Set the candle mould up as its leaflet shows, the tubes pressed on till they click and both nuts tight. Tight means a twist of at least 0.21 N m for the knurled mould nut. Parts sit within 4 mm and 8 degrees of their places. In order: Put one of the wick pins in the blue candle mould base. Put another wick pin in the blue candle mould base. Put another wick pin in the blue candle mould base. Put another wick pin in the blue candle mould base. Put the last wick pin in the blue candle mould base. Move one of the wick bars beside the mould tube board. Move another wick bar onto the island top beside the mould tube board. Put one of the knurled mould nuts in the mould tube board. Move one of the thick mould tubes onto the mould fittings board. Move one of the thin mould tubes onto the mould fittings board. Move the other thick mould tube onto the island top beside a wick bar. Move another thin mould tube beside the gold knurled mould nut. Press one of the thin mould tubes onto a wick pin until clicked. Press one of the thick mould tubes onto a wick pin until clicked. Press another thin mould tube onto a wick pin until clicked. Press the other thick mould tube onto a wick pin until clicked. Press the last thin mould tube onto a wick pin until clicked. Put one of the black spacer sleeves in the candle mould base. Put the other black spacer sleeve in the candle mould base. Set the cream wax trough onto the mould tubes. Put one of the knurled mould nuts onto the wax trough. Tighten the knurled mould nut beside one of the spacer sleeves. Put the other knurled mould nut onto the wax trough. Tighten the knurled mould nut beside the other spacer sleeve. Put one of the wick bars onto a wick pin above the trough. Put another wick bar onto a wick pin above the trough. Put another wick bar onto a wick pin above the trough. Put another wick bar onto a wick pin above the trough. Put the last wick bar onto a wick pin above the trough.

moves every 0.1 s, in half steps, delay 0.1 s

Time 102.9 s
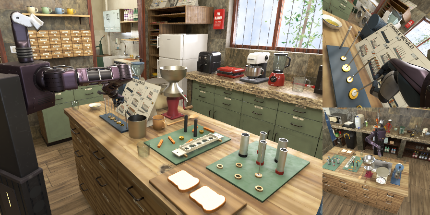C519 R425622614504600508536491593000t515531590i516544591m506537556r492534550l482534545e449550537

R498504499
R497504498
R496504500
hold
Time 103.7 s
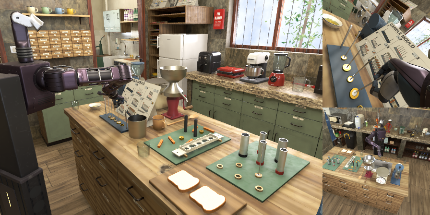C519 R425623614504600508536491593000t515531590i516544591m506537556r492534550l482534545e449551537

R498494499t500499500i500501500
R497490498t500497500i499503500
R497476498t500494500i499505499e505480496
R497456498t500494500i499508500m500500503r500500502l500500501
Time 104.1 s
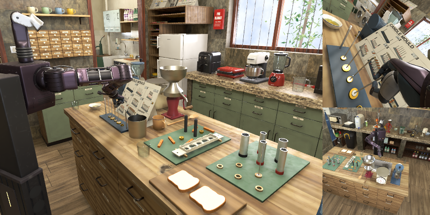C519 R425621614504600508536491593000t514529590i516546592m506537556r492534550l482534545e449551537

R498434499499500502500t500498500i499506500m500501503r500499504l500499502
R497426501496500502500m500500505l501498503
R497440501491500504500e497452498
R499466502485500505500r500500502l500500501
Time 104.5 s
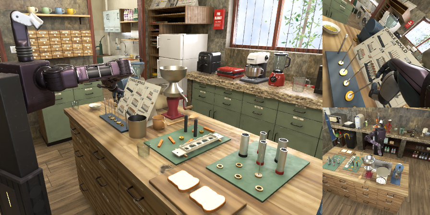C519 R425609614503600507536493593006t514526590i515553591m506537560r492533554l482532548e450544535

R499486502487500506500m499500501l500500501
hold
Rm500500501l500500501
Rm500500501
